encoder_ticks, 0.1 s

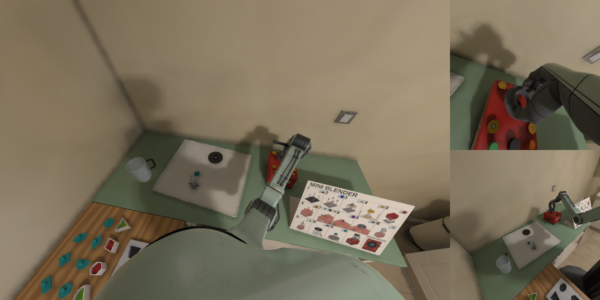R joints 64 34 80 4 -78 -4, 417 -622 193, 2 2 -100, 51 -86 0, 47, tips 20 23 149, 31 90 150, 8 90 150, -14 51 68. Torso joints 766. Base. Head -29 49. Camera 97 -38 893, 57 -31 -76, -48 -88 0
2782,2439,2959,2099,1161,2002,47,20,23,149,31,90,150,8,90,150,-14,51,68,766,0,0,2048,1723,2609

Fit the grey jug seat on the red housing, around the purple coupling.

2786,2432,2943,2099,1186,1996,33,22,48,143,30,78,148,8,78,147,-13,52,68,766,0,0,2048,1723,2609
